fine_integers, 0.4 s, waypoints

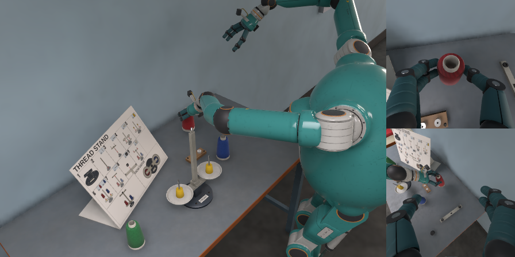R 541 -294 434, 57 43 -70, 60 -80 0, 114, tips 0 -66 146, 12 65 147, -12 65 146. L 671 -84 145, 61 -37 -70, -52 -85 -1, 42, tips 0 30 145, 12 -29 147, -12 -29 147. Base. Camera 31 1092 1088, 37 -70 -61, -90 -43 -5
54096,-29365,43436,-25549,-8432,-10714,11403,0,-6642,14559,1151,6469,14651,-1152,6473,14644,67093,-8352,14537,26180,-7422,11008,4188,0,2976,14523,1152,-2893,14654,-1152,-2950,14659,0,0,0

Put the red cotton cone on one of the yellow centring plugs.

54112,-29369,43350,-25556,-8428,-10702,11428,0,-6708,14563,1151,6463,14634,-1151,6439,14631,68005,-6449,24302,26177,-7433,10965,2688,0,1599,14136,1152,-1822,14374,-1152,-1868,14447,-1,-1,0
